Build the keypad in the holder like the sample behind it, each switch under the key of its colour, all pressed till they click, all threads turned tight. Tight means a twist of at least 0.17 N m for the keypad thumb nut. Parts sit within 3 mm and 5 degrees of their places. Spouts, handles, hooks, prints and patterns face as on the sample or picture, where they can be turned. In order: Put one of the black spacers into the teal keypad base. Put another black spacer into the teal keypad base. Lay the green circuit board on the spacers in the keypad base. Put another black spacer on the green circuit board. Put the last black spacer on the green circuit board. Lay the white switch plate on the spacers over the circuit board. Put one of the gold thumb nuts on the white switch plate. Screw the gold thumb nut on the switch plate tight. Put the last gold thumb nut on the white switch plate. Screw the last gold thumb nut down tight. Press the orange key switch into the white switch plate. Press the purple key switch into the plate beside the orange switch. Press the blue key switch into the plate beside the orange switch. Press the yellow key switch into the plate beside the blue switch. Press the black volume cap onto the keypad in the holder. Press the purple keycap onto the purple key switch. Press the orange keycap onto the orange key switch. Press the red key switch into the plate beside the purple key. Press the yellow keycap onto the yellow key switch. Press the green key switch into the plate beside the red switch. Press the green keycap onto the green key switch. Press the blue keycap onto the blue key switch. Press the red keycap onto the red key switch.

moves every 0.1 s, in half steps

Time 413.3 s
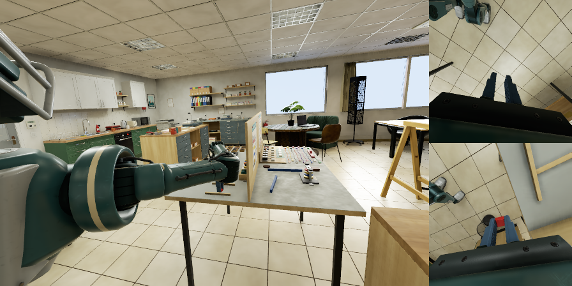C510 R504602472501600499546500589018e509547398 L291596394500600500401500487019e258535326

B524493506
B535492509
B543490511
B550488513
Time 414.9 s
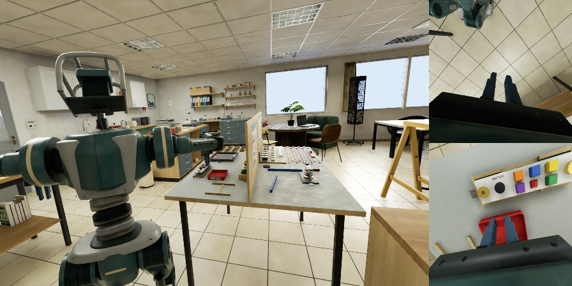C510 R482602584501600499530501595018e500547512 L286596471500600500405500470019e265535398

B541490511
B532492509
B523494506
B514496504
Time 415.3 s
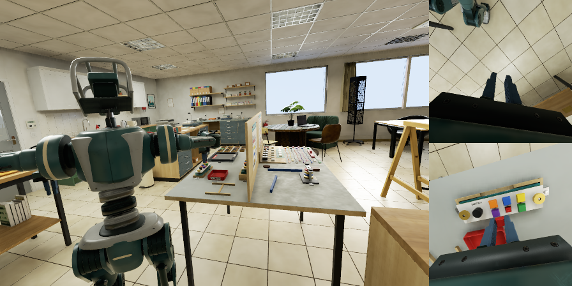C510 R477602602501600499528501596018e497547530 L284596483500600500405500467019e265535410

hold
hold
hold
hold
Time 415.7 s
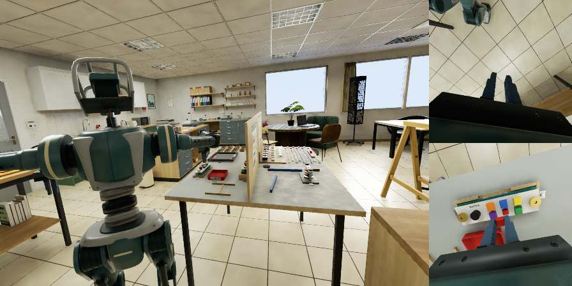C510 R477602603501600499527500596018e496547531 L284596483500600500406500467019e265535411

hold
hold
hold
R501510514
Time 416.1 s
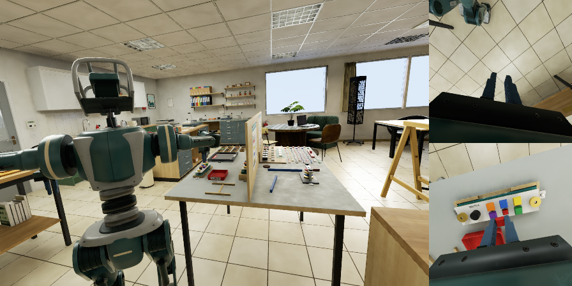C510 R477602603500600499527501596018e496547531 L284596483500600500406500467019e265535411

R502520524500502500500
R502518521
hold
hold
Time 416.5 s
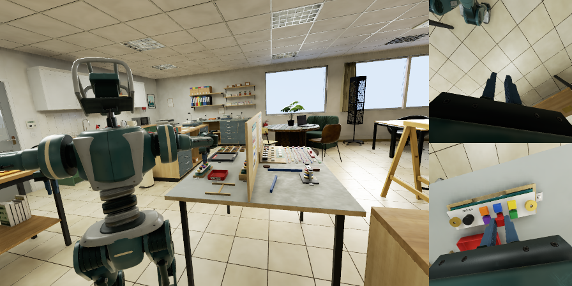C510 R477605606500600499528501596018e493548534 L284596484500600500406500467019e265535411

hold
hold
R500510500
R500520497
R499522499
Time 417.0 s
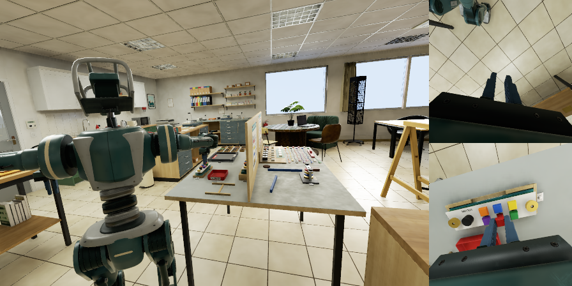C510 R477607606501600499528501596018e493548534 L284596484500600500406500467019e265535411

R500518500
R500514500
R500512500
R500508500
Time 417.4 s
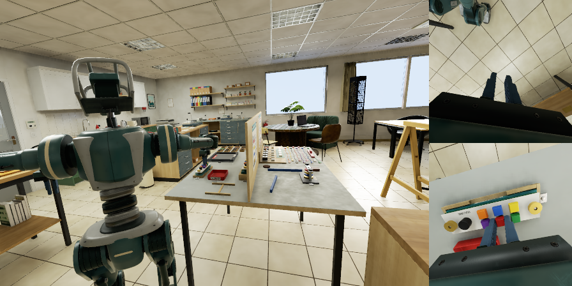C510 R477610606501600499528501596018e493549534 L284596484500600500406500467019e265535411

hold
hold
R500508500
R500516500
R500522500
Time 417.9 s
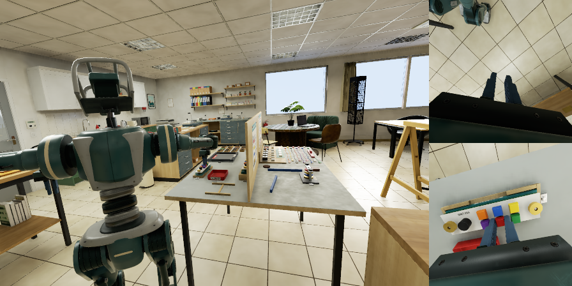C510 R477610606500600500528500596018e493550534 L284596483500600500406500467019e265535411

R501530499
hold
R501528499
R500516500
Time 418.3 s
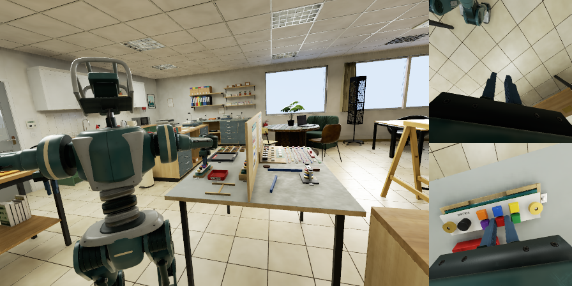C510 R477611606500600500528500596018e493550533 L284596483500600500406501467019e265535411

R500506500
R500502500
hold
hold
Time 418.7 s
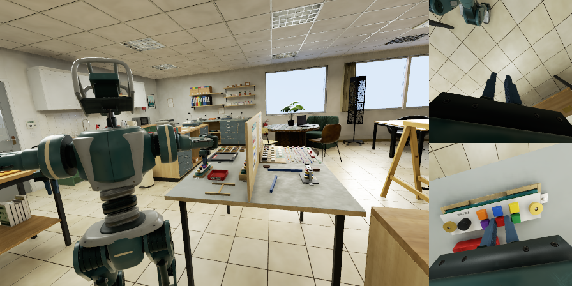C510 R477611606501600499528501596018e493550534 L284596484500600500406500467019e265535411

R500502500500500500510
R500502500500500500504
R500500500
R500488500
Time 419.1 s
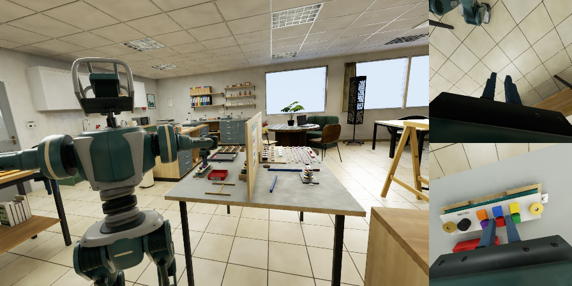C510 R477611606501600499528500596022e493550533 L284596484500600500406500467019e265535411

R500476500
R500460500
R500454500
R500466500
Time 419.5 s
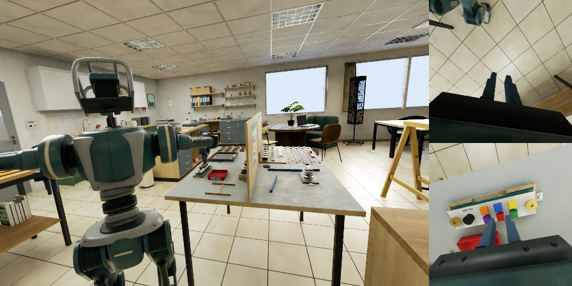C510 R477604606501600499528500596022e493547533 L284596484500600500406500467019e265535411

R500488500
hold
hold
hold
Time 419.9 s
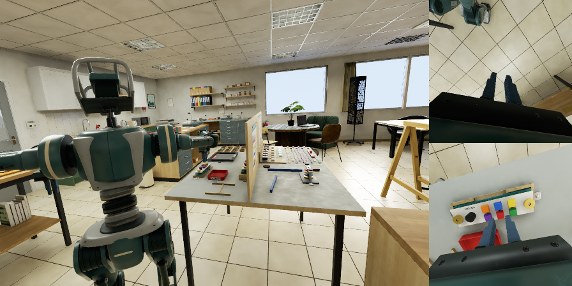C510 R477602606501600499528500596022e494547533 L284596484500600500406500467019e265535411

R513478504500500500538 L500500500500500500540
R527454509 L500500500500500500540
R540434512 L500500500500500500540
R544426514
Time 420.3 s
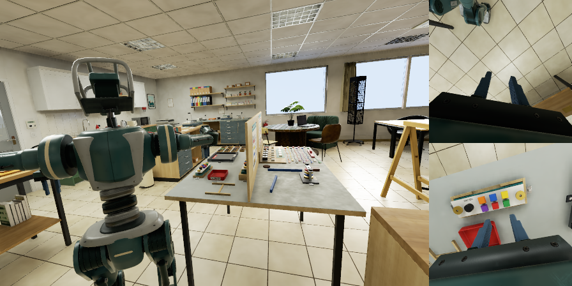C510 R483592608500600499528500596045e493544534 L284596484500600500406500467043e265535411

R542430514
R532446513
R520468508
hold
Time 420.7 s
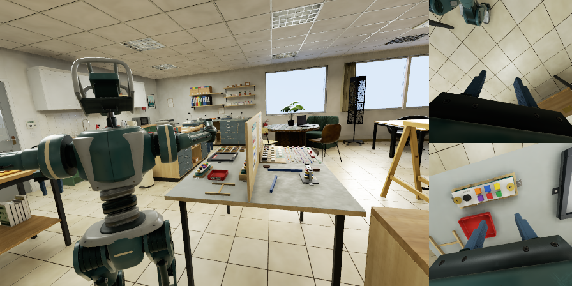C510 R489582610500600499528501596060e491538536 L284596484500600500406500467060e265535411

hold
hold
hold
hold
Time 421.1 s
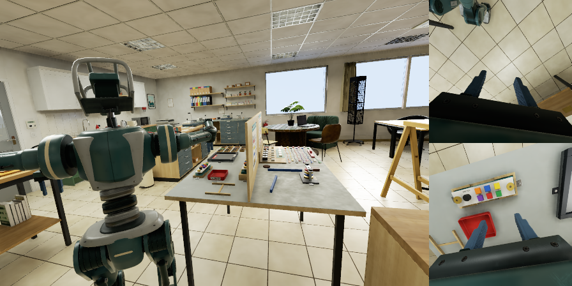C510 R489582610501600499528501596060e491538536 L284596484500600500406500467060e265535411

hold
hold
hold
hold
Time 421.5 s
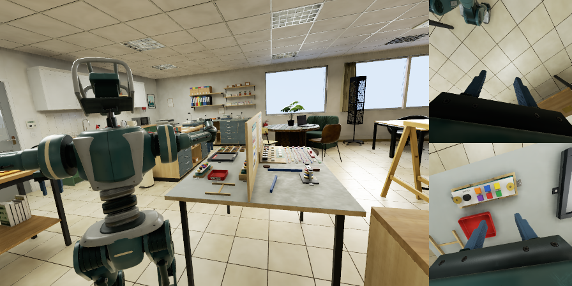C510 R489582610501600499528501596060e491538536 L284596484500600500406500467060e265535411

done
